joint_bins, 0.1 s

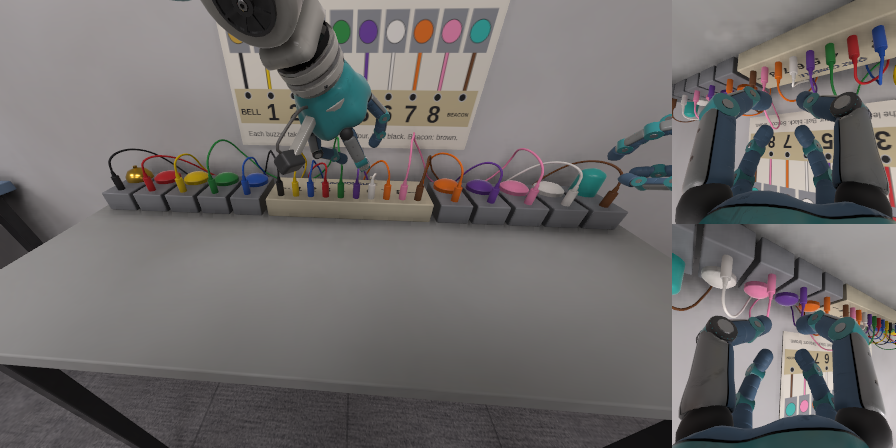R joints 107 93 -142 115 118 4 -70, 481 -403 160, 66 36 -66, 3 87 50, 35, tips 0 -24 123, 24 0 123, 0 24 123, -24 0 124. L joints 91 32 -90 103 48 -53 29, 511 -30 170, 54 -38 -75, -3 88 -48, 35, tips 0 24 123, 24 0 123, 0 -24 123, -24 0 123. Torso joints 430. Base. Head 0 35. Camera 165 0 280, 82 0 -57, 0 -100 0

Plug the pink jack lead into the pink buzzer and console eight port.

133 129 123 130 149 128 108 70 128 128 128 128 128 128 128 128 128 128 128 128 130 136 129 138 130 126 128 70 128 128 128 128 128 128 128 128 128 128 128 128 128 128 128 128 128 128
